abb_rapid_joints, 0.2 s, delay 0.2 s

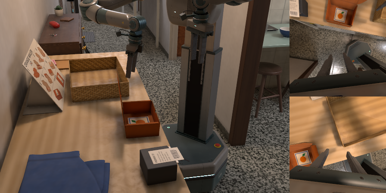R joints 76 27 -92 117 71 -95 159, 502 -100 159, 7 -13 -99, -93 -37 -1, 75. L joints 118 50 -122 129 98 -72 48, 471 254 301, 0 0 -100, -43 -90 0, 44. Torso joints 801. Base. Camera 1694 837 788, -73 -52 -45, -58 81 0
T_ROB_R: MoveAbsJ [75.5,27.1,-92.2,117.3,70.6,-95.4,159.2], vmax, fine, tool0;
T_ROB_R: g_MoveTo 74.6;
T_ROB_L: MoveAbsJ [118.2,50.3,-121.5,129.2,98.0,-71.8,47.6], vmax, fine, tool0;
T_ROB_L: g_MoveTo 44.1;
Set_torso [801.2];
Set_base [0.0,0.0,0.0];

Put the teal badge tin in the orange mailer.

T_ROB_R: MoveAbsJ [73.5,43.2,-92.4,129.3,69.6,-94.8,163.6], vmax, fine, tool0;
T_ROB_R: g_MoveTo 71.6;
Set_base [0.0,-0.1,0.0];
